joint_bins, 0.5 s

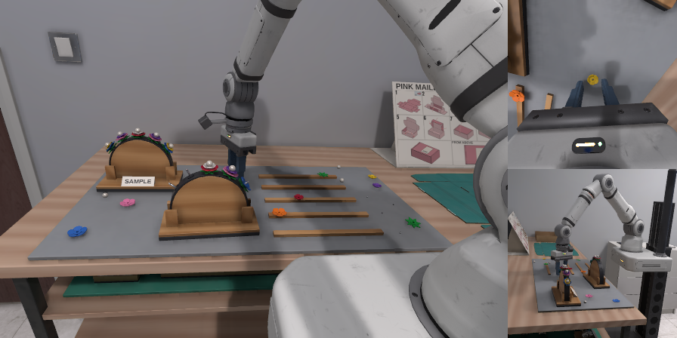R joints -24 46 97 3 38 -92, 574 239 47, -1 2 -100, 91 42 0, 34. Torso joints 538. Base. Camera -102 277 367, 91 -12 -41, -10 -99 5

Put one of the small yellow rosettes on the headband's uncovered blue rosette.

127 129 127 125 127 130 78 128 128 128 128
